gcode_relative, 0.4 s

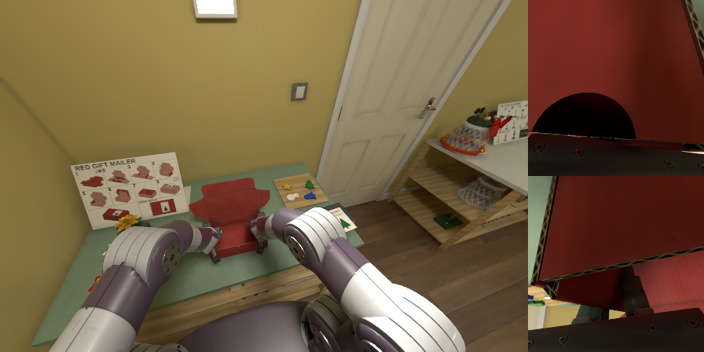R 474 -118 46, 64 -12 -76, 14 99 -4, 22. L 487 112 30, 64 9 -76, -7 100 6, 19. Base. Camera 20 -20 723, 73 -18 -66, -24 -97 0

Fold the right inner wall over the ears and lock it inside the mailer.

T1 G91 G1 X-0.6 Y-0.4 Z-12.8 A-0.1 B-0.1 C-0.3 S16.8
T2 G91 G1 X-0.8 Y-0.2 Z0.6 A0.0 B0.0 C0.0 S17.2
